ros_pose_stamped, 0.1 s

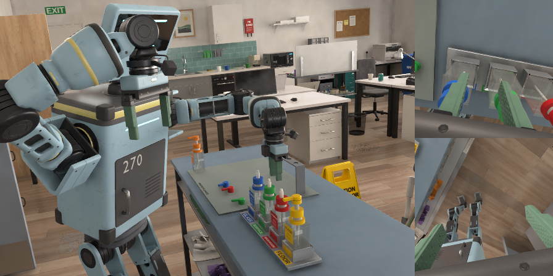R 361 -269 1335, 0 0 -100, 0 -100 0, 110. L 455 274 1031, -1 0 -100, 68 -73 -1, 42. Base. Camera 886 -922 1515, -49 84 -25, 87 48 -9
right_pose: {position: {x: 0.3610, y: -0.2687, z: 1.3348}, orientation: {x: -1.000, y: 0.001, z: -0.001, w: 0.001}}
right_gripper: {position: 0.1100}
left_pose: {position: {x: 0.4554, y: 0.2743, z: 1.0309}, orientation: {x: -0.931, y: -0.366, z: 0.002, w: 0.002}}
left_gripper: {position: 0.0420}
base: {forward: 0.0000, left: 0.0000, turn_left: 0.000}

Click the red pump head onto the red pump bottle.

right_pose: {position: {x: 0.3610, y: -0.2688, z: 1.3347}, orientation: {x: -1.000, y: 0.001, z: -0.001, w: 0.000}}
left_pose: {position: {x: 0.4188, y: 0.3117, z: 1.0139}, orientation: {x: -0.932, y: -0.362, z: 0.002, w: 0.002}}
base: {forward: 0.0000, left: -0.0001, turn_left: 0.000}
